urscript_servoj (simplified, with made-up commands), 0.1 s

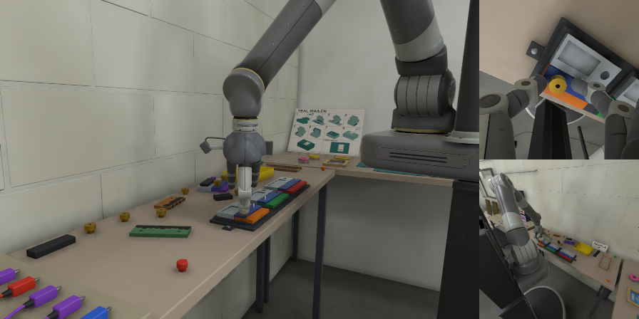R joints -86 37 -37 116 18 44 68, 346 385 852, 4 -4 -100, 65 -75 6, 33, tips 0 -29 176, 30 119 162, 0 27 178, -30 124 157. Torso joints 737. Base. Camera -129 963 1085, 64 -75 -17, -76 -65 1
servoj([-1.4959, 0.6387, -0.6391, 2.0187, 0.3152, 0.7715, 1.1907])
rq_move(200)
set_thumb([0.000, -0.029, 0.176])
set_index([0.030, 0.119, 0.162])
set_middle([0.000, 0.027, 0.178])
set_ring([-0.030, 0.124, 0.157])
set_torso([0.737])
set_base([0.000, 0.000, 0.0000])

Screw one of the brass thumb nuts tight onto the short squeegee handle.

servoj([-1.3823, 0.5860, -0.4995, 2.0349, 0.2083, 0.7045, 0.8181])
set_thumb([0.000, -0.030, 0.176])
set_index([0.030, 0.123, 0.159])
set_ring([-0.030, 0.125, 0.157])
set_base([0.000, 0.000, 0.0004])
